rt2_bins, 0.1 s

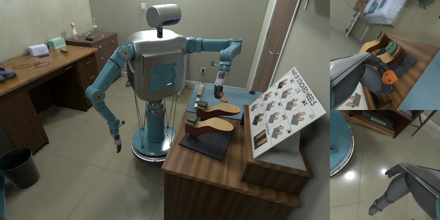R 108 -384 426, -49 -14 -86, 86 4 -50, 96, tips 15 -12 123, 21 106 124, 4 106 125. L 499 210 929, 1 21 -98, -58 80 17, 44, tips 14 -15 124, 24 -74 125, 6 -73 125. Base. Camera 1255 -525 1476, -75 37 -55, 44 90 1

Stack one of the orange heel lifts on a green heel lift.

0 128 128 128 128 128 128 0 128 128 128 128 128 128 128 128 128 128 121 132 126 130 101 178 128 128 128 128 128 128 128 128 128 128 128 128
